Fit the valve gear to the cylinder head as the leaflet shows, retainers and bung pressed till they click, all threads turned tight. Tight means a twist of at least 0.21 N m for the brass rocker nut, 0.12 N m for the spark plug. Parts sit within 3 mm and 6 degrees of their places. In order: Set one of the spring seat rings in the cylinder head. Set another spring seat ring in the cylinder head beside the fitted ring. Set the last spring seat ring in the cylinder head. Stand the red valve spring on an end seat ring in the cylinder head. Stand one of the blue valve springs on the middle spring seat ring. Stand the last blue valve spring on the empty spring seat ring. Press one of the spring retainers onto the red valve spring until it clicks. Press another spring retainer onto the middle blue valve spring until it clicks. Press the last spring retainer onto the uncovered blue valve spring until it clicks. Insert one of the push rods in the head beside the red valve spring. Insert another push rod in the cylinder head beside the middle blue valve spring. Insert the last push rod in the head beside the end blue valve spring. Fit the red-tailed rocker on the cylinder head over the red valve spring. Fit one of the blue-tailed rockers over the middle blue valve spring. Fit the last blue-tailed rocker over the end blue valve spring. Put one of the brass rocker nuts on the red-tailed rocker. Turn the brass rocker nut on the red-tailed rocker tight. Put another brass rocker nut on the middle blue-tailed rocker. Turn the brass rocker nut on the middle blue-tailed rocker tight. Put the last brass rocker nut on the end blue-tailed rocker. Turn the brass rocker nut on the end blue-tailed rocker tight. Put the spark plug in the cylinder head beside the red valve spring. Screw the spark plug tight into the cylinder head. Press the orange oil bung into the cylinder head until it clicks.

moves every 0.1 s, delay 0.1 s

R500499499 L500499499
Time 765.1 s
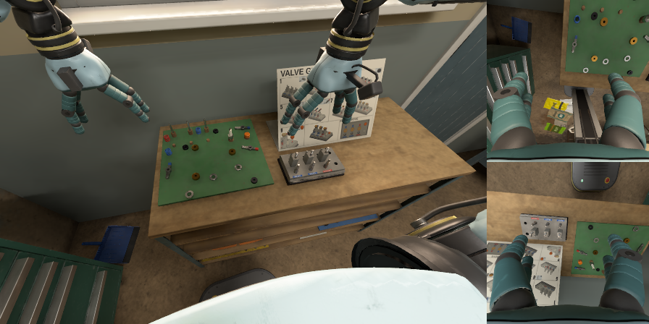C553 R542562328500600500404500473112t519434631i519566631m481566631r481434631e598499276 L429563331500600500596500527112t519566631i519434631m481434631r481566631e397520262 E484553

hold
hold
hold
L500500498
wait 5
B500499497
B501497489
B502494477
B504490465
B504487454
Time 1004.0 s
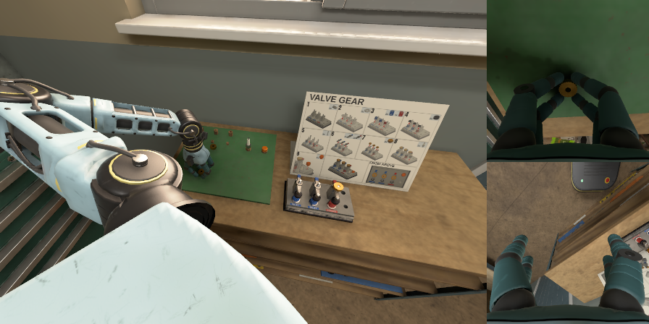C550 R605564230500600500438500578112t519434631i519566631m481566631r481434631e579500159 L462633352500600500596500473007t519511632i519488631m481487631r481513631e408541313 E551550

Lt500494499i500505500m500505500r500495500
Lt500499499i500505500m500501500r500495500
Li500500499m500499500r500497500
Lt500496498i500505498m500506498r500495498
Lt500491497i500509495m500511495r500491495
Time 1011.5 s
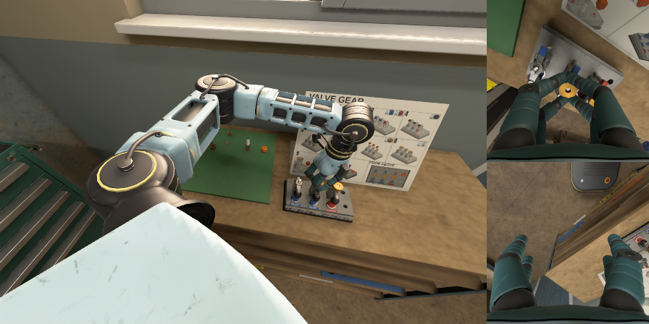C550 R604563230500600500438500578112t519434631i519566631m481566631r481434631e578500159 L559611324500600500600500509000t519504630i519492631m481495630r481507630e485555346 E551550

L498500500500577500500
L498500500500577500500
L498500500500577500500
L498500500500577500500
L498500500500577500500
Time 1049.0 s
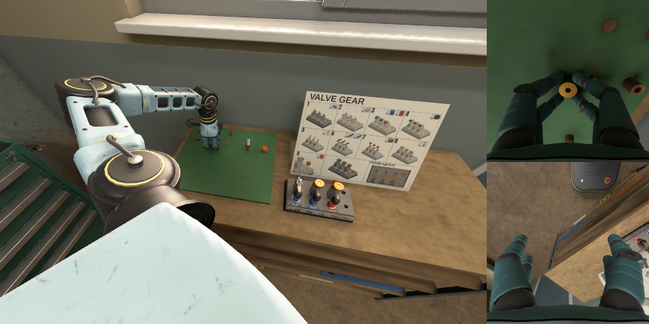C550 R605563230500600500438500578112t519434631i519566631m481566631r481434631e579500159 L470633386500600500508500600010t519513631i519487631m481487631r481514631e423550332 E551550

Lt500495500i500505500m500505500r500495500
Lt500494500i500505500m500505500r500495500
Li500506500m500500499r500501500
Lt500496498i500506498m500506498r500494498
Lt500493496i500511495m500512495r500488495
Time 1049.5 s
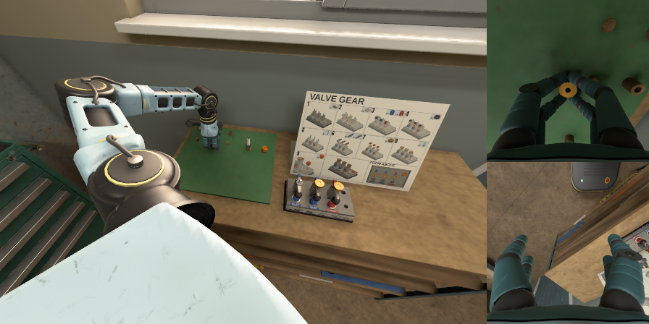C550 R605563230500600500438500578112t519434631i519566631m481566631r481434631e579500159 L470633386500600500508500600000t519507632i519492632m481490631r481510632e423550332 E551550

Lt500491495i500513493m500515494r500485494
hold
L500496498t499492497m500511495
L500492498r500492496
L504484496500499500500
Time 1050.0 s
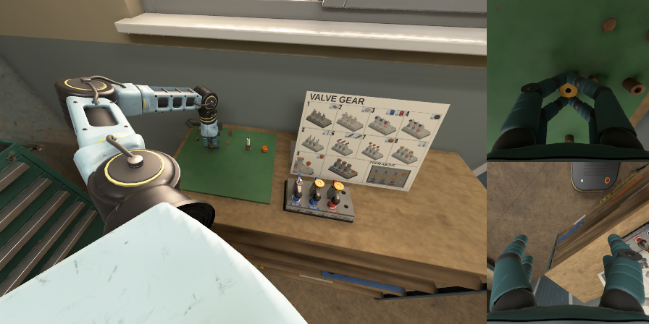C550 R605563230500600500438500578112t519434631i519566631m481566631r481434631e579500159 L470633386500600500508500600000t520503630i519495630m481498629r481504630e422550332 E551550

L511476491500497500500i500510496
L525472481500493500500
L541472469500489500500
L553475459500486500500
L559477454500484500500
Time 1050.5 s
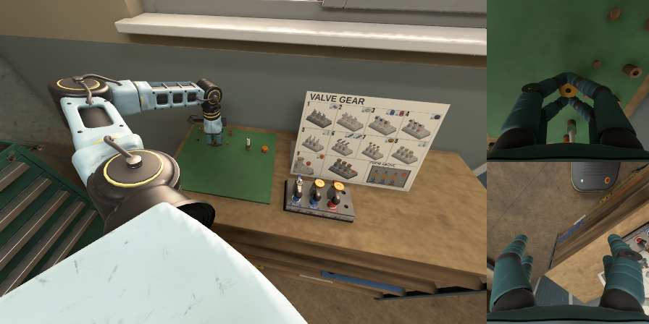C550 R605563230500600500438500578112t519434631i519566631m481566631r481434631e579500159 L478624380500600501500499600000t519503630i519496630m481498629r481504630e422549332 E551550

L562478451500483500500
L563478450500482500500
L563477450499482500500
L563477450499482499500
L563478450499482499500e544504525
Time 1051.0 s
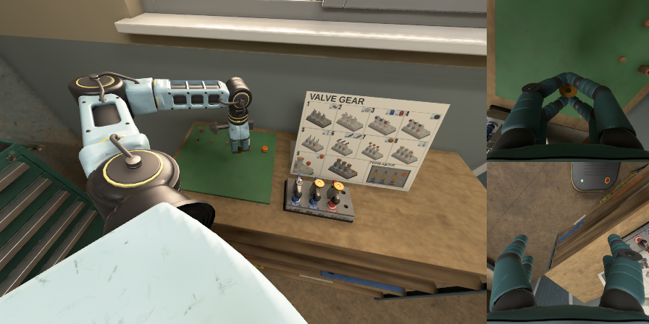C550 R605563230500600500438500578112t519434631i519566631m481566631r481434631e578500159 L502615361499600501477499597000t519503630i519496630m481498629r481504630e432551339 E551550

L563478450499482499500e550502525
L563478450500482500500e558499524
L563478450500482500500
L563478451500482500500
L562478451500482499500
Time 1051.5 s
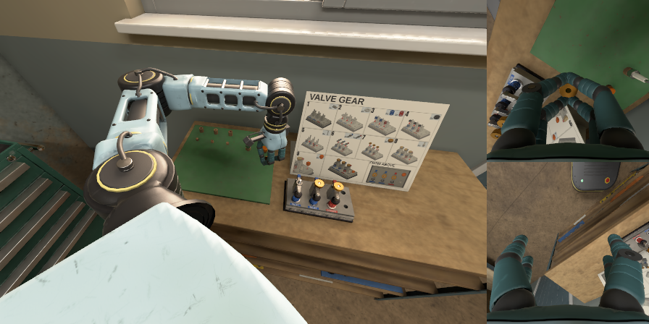C550 R605563230500600500438500578112t519434631i519566631m481566631r481434631e578500159 L527607342499600501454499589000t519503630i519496630m481498629r481504630e454551348 E551550

L554487457500484499500
L541502467500488499500
L526511478499492499500
L513512488
hold
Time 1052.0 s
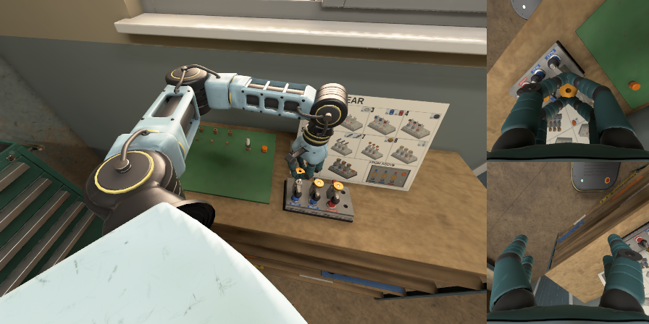C550 R604563230500600500438500578112t519434631i519566631m481566631r481434631e578500159 L545605328499600500439499579000t519503630i519496630m481498629r481504630e472552349 E551550

hold
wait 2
L499499500
hold
L498499501
hold
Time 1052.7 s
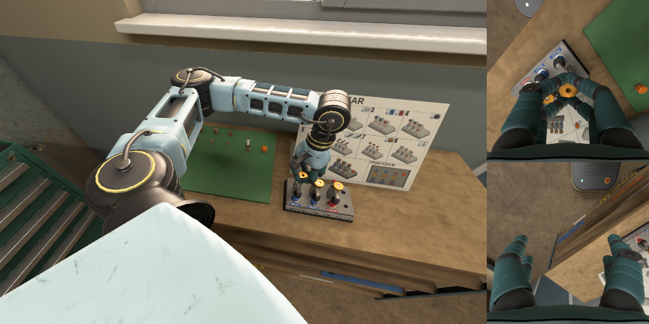C550 R605563230500600500438500578112t519434631i519566631m481566631r481434631e578500159 L546606327500600500438500579000t519503630i519496630m481498629r481504630e473553349 E551550

hold
hold
L499500500500492500500
L498501499501484500500
L497501499501477500500
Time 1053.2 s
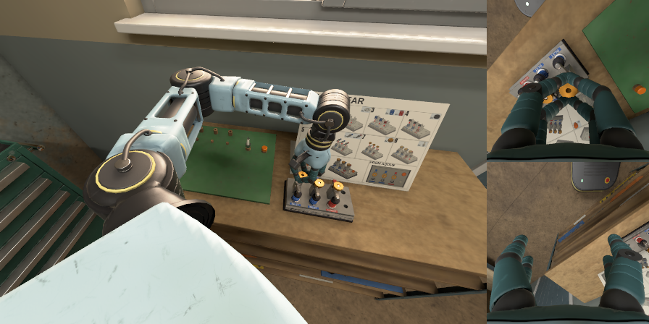C550 R605563230500600500438500578112t519434631i519566631m481566631r481434631e578500159 L546606327500600500433500574000t519503630i519496630m481498629r481504630e472553349 E551550

L497501499501475500500
L498501499500481500500
L498502499
L499503499
L499504499
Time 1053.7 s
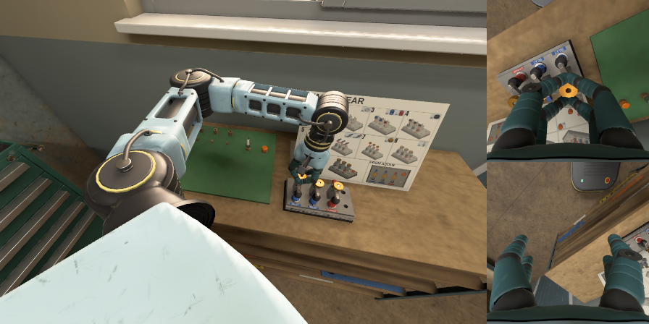C550 R605563230500600500438500578112t519434631i519566631m481566631r481434631e578500159 L545607327499600500418499557000t519503630i519496630m481498629r481504630e472553349 E551550

L499505500
L499506500
L499506500
L499505499
hold
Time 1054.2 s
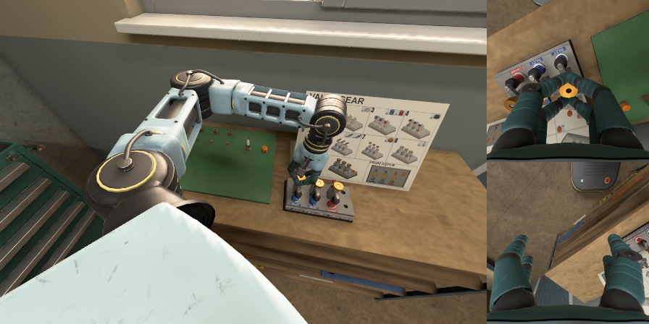C550 R605563230500600500438500578112t519434631i519566631m481566631r481434631e578500159 L545609327500600500418500557000t519503630i519496630m481498629r481504630e472554349 E551550

hold
Li500510495r500490496
hold
hold
hold
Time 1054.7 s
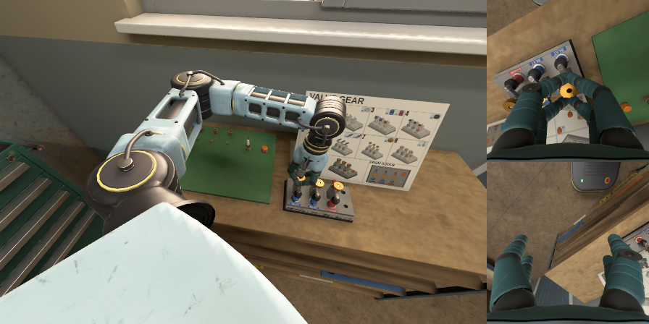C550 R605563230500600500438500578112t519434631i519566631m481566631r481434631e578500159 L545610327499600500418499557000t519503630i519496630m481498629r481505630e472554349 E551550

hold
hold
L499502499
L499503499500504500500
L499503499500523500500
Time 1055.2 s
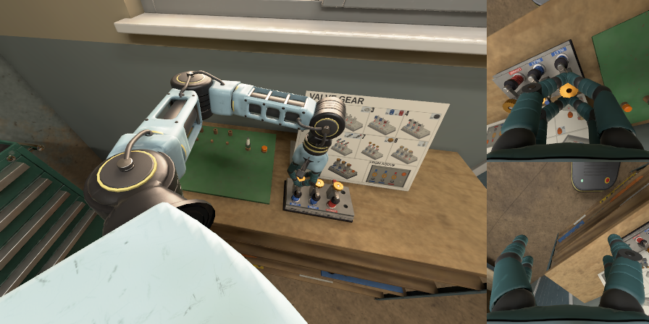C550 R604563230500600500438500578112t519434631i519566631m481566631r481434631e578500158 L545610327499600500418500558000t519503630i519496630m481498629r481504630e472554349 E551550

L498502500500546499500
L498501500500563499500e499497500
L498500500500572500500
L498500500500575500500
L498499500500576500500
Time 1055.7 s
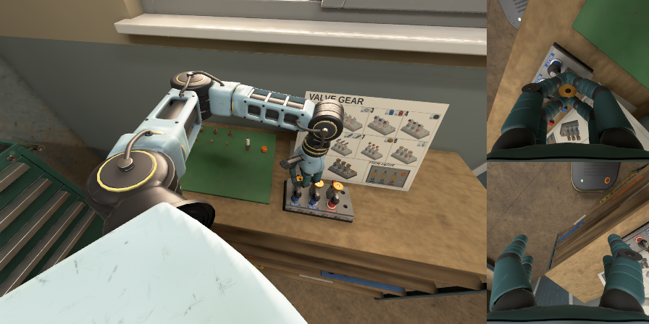C550 R604564230500600500438500578112t519434631i519566631m481566631r481434631e578500159 L545612327500600500482500598000t519502630i519495631m481498629r481504631e471554349 E551550

L498499500500577500500
L498499500500577500500
L498499500500577499500t499495498e500498500
L498499500500577499500r500490495
L498499500500577499500
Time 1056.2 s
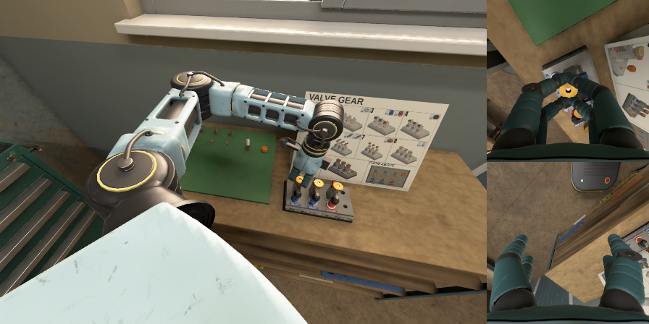C550 R604564230500600500438500578112t519434631i519566631m481566631r481434631e578500159 L545612327500600500576500565000t519502630i519495631m481498629r481505631e471554349 E551550

L499500500500577500500
L499500500500576500500e502498500
L499499500500576500500
L499499500500576499500
L499499500500577499500
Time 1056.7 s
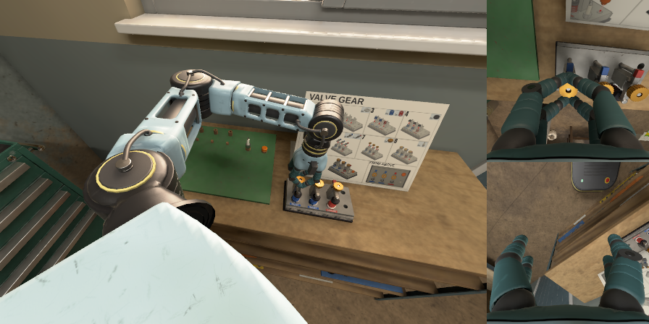C550 R605563230500600500438500578112t519434631i519566631m481566631r481434631e578500159 L545611327500600500595500468000t520502630i519495631m481498629r481505631e472553349 E551550

L499500499500577500500
L499500499500577500500m500507497e502497500
L499500499500577500500
L499499499500577500500t499496498r500490495
L499499499500577500500
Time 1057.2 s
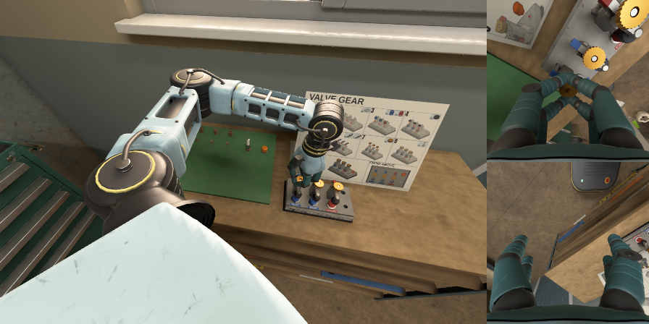C550 R604563230500600500438500578112t519434631i519566631m481566631r481434631e578500158 L545612327500600500520500402000t520501630i519495631m481498629r481505631e472553349 E551550

L499500499500577500500i500510495
L499500499500576500500
L498500499500576500500e501497500
L498499499500576500500
L498499499500577500500i500511495
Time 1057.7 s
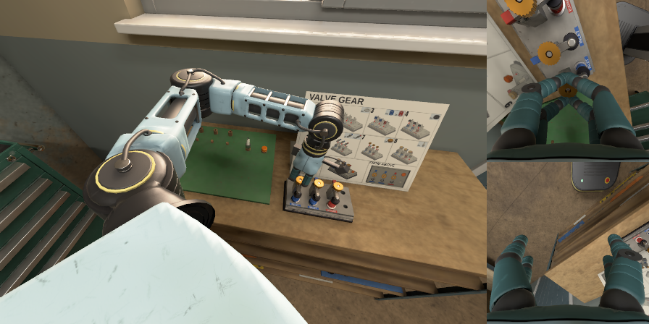C550 R604563230500600500438500578112t519434631i519566631m481566631r481434631e578500158 L545612327500600500426500433000t520501629i519495631m481498629r481504630e472553349 E551550

L498500499500577500500
L498500499500573500500
L498499499500554500500
hold
hold
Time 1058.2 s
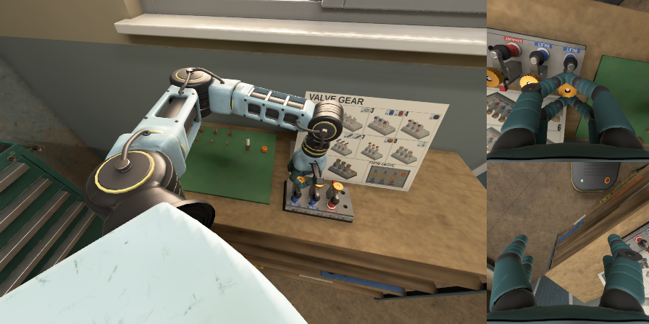C550 R604564230500600500438500578112t519434631i519566631m481566631r481434631e578500158 L545612327500600500401500513000t520501629i519495631m481498629r481504630e471553349 E551550

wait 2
Li500511495
L499500499r500492496
Lt499501500i500506497m500502499r500496498
L499500499500495500500t499509501i500497499m500493501r500505500
L498500499500476500500t499514502i500491500m500487502r500511501
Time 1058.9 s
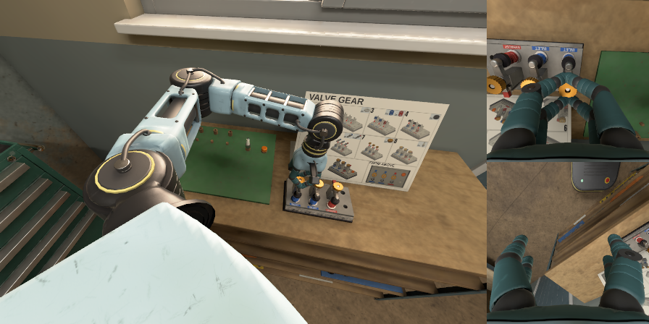C550 R604563230500600500438500578112t519434631i519566631m481566631r481434631e578500158 L545612327500600500401500516000t520501629i519495631m481498630r481504630e472553349 E551550

L498500499500454500500t499515502i500489501m500486502r500512501e501498500
L499499499500436500500t499512501i500489501m500486502r500511501
L500499500500428500500t500505500i500492500m500490500r500506500
L500499500500425500500t500501500i500497500m500497500r500501500
L499500500500424500500t500498500i500501500m500501500
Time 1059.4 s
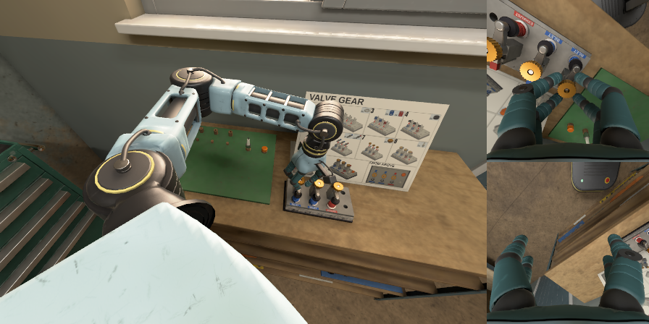C550 R605564230500600500438500578112t519434631i519566631m481566631r481434631e578500159 L545612327500600500408500460018t519517631i519483631m481483631r481516631e472552349 E551550

L499500499500424500500m500503500
L499500499500423500500e501499500
L499499499500423500500
L499499500500423500500
L499499500501424500500
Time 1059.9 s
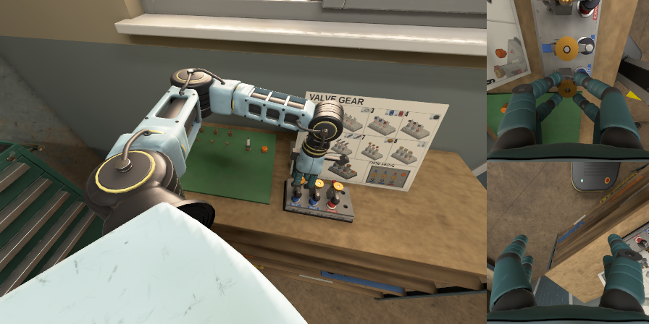C550 R605564230500600500438500578112t519434631i519566631m481566631r481434631e578500159 L545612327500600499499499400015t519516631i519484631m481484631r481516631e472553349 E551550

L499500500501424500500
L499500499501424500500
L499500499500423500500
L499499499500423500500e501499500
L499499499500423500500
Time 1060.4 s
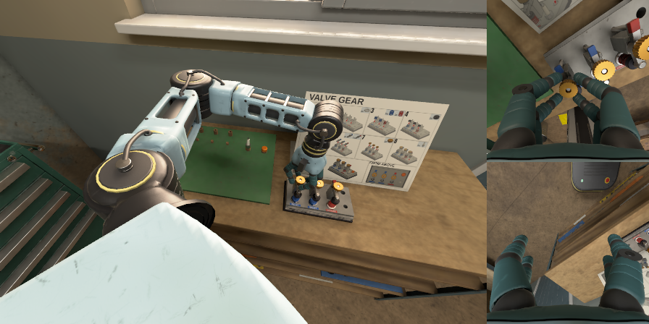C550 R605563230500600500438500578112t519434631i519566631m481566631r481434631e578500159 L545612327500600500586500448015t519516631i519484631m481484631r481516631e472554349 E551550

L499499499500424500500
L499499499500424500500
L499500500500424500500
L500500500500423500500
L500500500500423500500
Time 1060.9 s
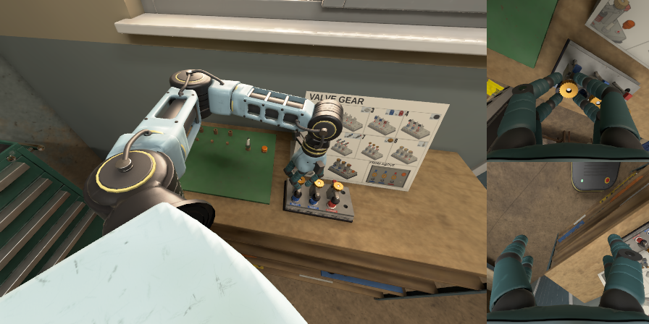C550 R605563230500600500438500578112t519434631i519566631m481566631r481434631e578500159 L545612327500600500588500548015t519516631i519484631m481484631r481516631e471554349 E551550

L500500499500423500500e502498500
L499499499500424500500
L499499499500424500500
L499499500500424500500
L499500500500423500500
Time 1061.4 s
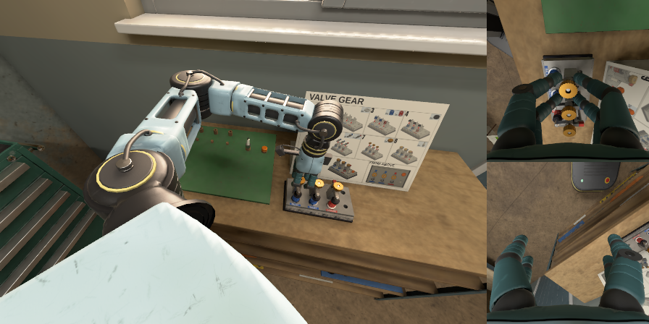C550 R605563230500600500438500578112t519434631i519566631m481566631r481434631e578500159 L545612327500600500514500599015t519516631i519484631m481484631r481516631e471554349 E551550

L499500500500423500500
L499500499500427500500
L499499499500447500500
L499499499500469500500
hold
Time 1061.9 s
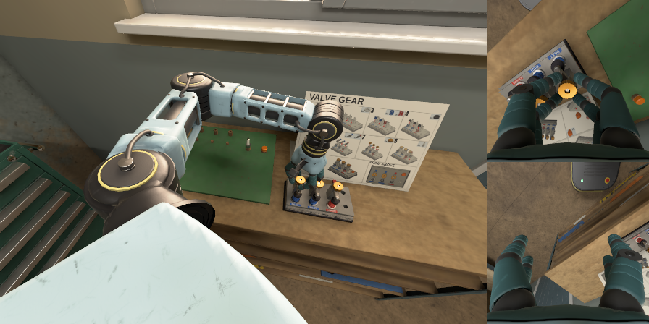C550 R605563230500600500438500578112t519434631i519566631m481566631r481434631e578500159 L545612327500600500422500563015t519516631i519484631m481484631r481516631e472555349 E551550

hold
hold
hold
Lt500495500i500506500m500505500r500495500
L499500500500501500500
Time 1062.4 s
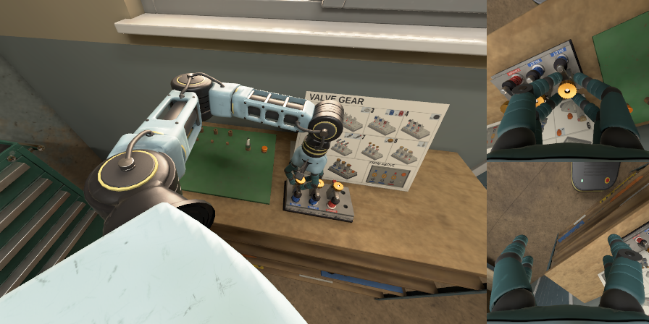C550 R605563230500600500438500578112t519434631i519566631m481566631r481434631e578500159 L545612327500600500418500557014t519515631i519485631m481485631r481515631e472555349 E551550

Lt500495500m500505500r500495500
Lt500495500i500506500m500505500r500495500
L499500499500501500500t500495500i500506500m500501500r500495500
L499499499500505500500t500495500i500506500r500495500
L499499499500526500500t500499499i500503498m500504498r500497498
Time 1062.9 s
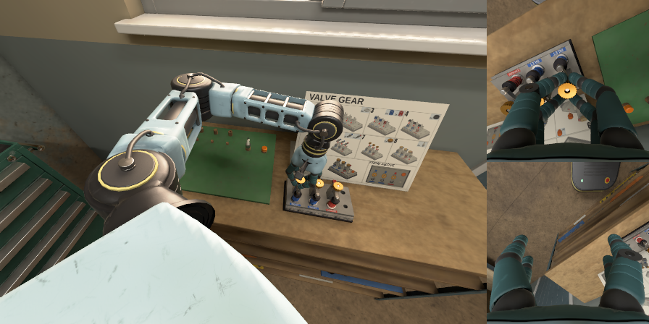C550 R605563230500600500438500578112t519434631i519566631m481566631r481434631e578500159 L545612327500600500419500559000t519507631i519492632m481488632r481509632e472555349 E551550

L499500499500549500500t500497498i500507496m500509496r500493496e502496500
L499500499500568500500t500496497i500508495m500510496r500492496
L499499499500577500500i500509495m500509496r500492496
L499499499500581500500t500495497i500509495m500509496r500491496
L499499499500582500500i500510495m500510496r500490496
